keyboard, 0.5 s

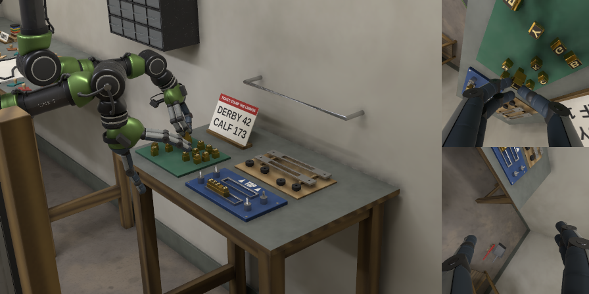R -162 659 1375, 67 74 6, 74 -67 7, 126, tips 0 -75 146, 12 74 147, -12 74 147. L -141 801 1931, 31 88 -36, 36 24 90, 5, tips 0 12 145, 12 -13 147, -12 -7 145. Base. Camera 888, -2 41 91, 100 4 0

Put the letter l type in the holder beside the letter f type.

L> d45 s106 i1 e3 j2 x5
